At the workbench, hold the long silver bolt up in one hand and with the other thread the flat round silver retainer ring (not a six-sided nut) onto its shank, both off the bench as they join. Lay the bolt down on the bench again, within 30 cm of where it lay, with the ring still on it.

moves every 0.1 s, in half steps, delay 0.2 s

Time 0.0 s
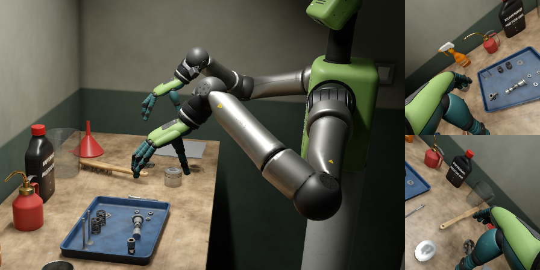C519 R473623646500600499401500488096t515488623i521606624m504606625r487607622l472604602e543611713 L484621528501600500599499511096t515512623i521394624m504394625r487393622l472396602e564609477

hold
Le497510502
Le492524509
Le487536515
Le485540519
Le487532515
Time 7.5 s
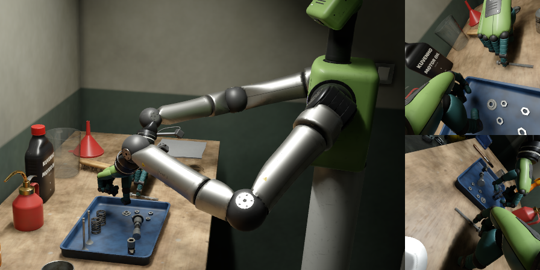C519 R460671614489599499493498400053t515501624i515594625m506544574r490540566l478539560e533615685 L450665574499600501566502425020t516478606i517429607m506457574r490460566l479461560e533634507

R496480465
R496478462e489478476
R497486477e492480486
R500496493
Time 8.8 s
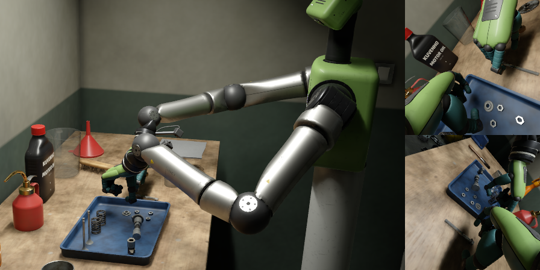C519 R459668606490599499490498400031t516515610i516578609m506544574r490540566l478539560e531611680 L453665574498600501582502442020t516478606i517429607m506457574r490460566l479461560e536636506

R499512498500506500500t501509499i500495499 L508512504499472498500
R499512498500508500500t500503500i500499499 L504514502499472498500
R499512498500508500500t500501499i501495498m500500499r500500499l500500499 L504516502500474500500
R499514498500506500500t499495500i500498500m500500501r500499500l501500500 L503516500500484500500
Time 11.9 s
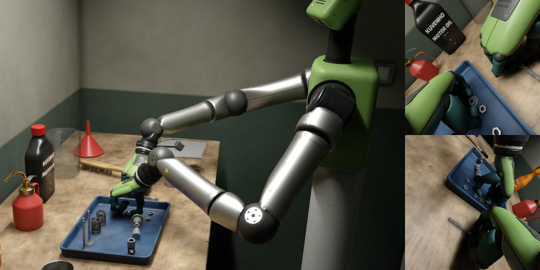C519 R459677605490599500479498402000t517536607i519556608m506543574r490540566l478539559e532616679 L455677576498600500596502471010t517472607i518437608m506457573r490460565l478461559e540643510

Rt501504497i501495497m500500497r500500497l501500498 L500470500t500493497m500500497r500500497l501499498
Rt501507495i501492495 L500468500501500502500t500492496i502509496m500500497l500500498
Rt501507497m500500497r500500497l501501497 L500464500505500504500i502510496m500500497r500500497l500500498
R502494499i501493497m500500497r500500497 L504462499513496510500t500491495m500500497r500500497l500499498
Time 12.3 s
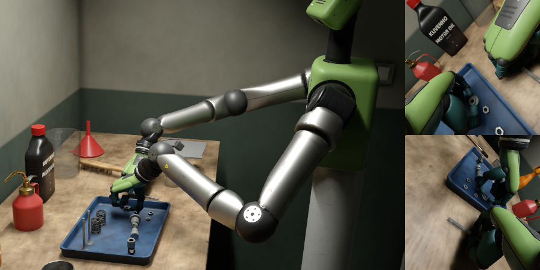C519 R459677605490599500479498402000t518537605i519555607m506543572r490540564l479539558e532616679 L455671576498600501596503471010t518471607i518437608m506457569r490460562l479460556e539642509

R502486499m500500497l501500498 L507460500521494517500
R500476500t500507497m500500497r500500497l500500498 L508458501526494521500i501510495m500500497r500499497l501499498
R498470501t501508496m500500497l500500498 L510458503526494521500
R498466501499504498500 L511460504526494521500i502511494m500499497l500499498
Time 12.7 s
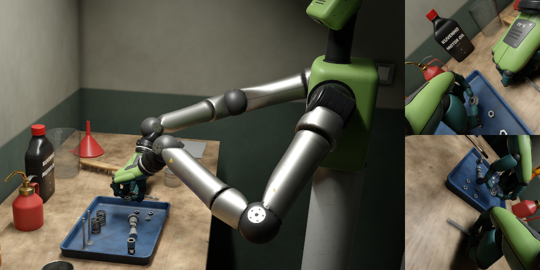C519 R459676605490599500479498402000t518537605i519554607m506544569r490540561l479540556e532615679 L456663576489599512596514474009t518471607i518437609m506457567r490460559l479459554e544642505

R498466501495510494500i501493496m500500497r500501497l500501498e494478509 L512460503525494523500
R494464502493518488500 L514460505525494523500r500499499
R492462503489522483500 L513460507526496521500
R491460504487526480500t501508497m500501498r500501498l500501498 L514462509526496521500
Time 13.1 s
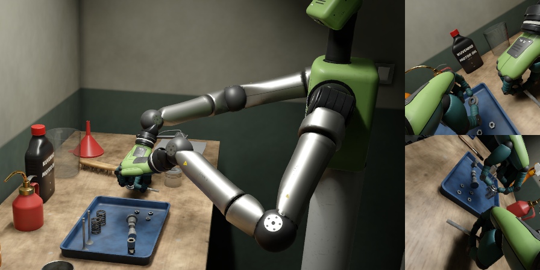C519 R459669605493600499474497403000t518537605i519554607m507544566r490541559l479540553e531611682 L458654577472591529593534483010t518471607i518437609m506456563r490459557l478458552e553645502

R489462506487526480500 L513464510526494521500t500492496m500499499r499499499
R488460507490526480500 L513464510526492521500
R486462508490526480500m500501499r499502499 L514464512526494521500
R483462508487528480500 L515466513525494523500
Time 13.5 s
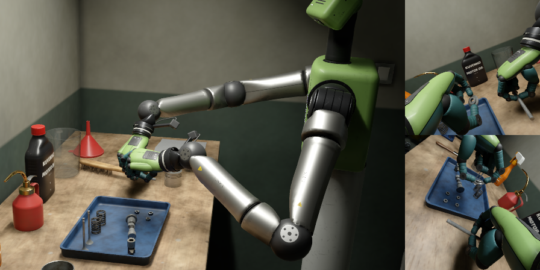C519 R457660606507599490456494411000t518537606i519554607m507545563r490542556l478542551e530608682 L460645580457579544587550495010t518471607i518437609m506455563r490458556l478458551e562652505

R483466508488528481500 L514468515525494523500
R482464509488528481500 L513468517527494522500
R480466510488526481500e496478498 L513470520526494521500
R480468507489526479500e495474496 L509476526526494521500
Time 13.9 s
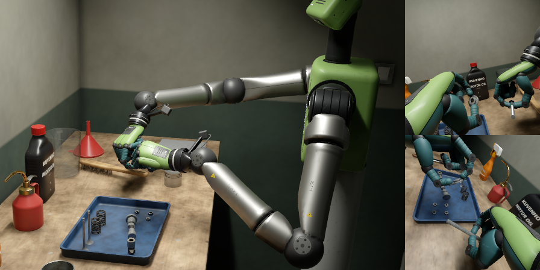C519 R454652607518596479437495422000t517537606i519554607m507545563r490543556l478542551e530605683 L463637584443560556577563510010t518471607i518437609m506455562r490458556l478458551e572662515

R482470503490526480500e495480496 L503482528526494521500
R492476499488526481500e498490504 L498494524526494521500
R498484497489524483500 L496504518523494520500
R500492497491516489500 L497508510515496513500
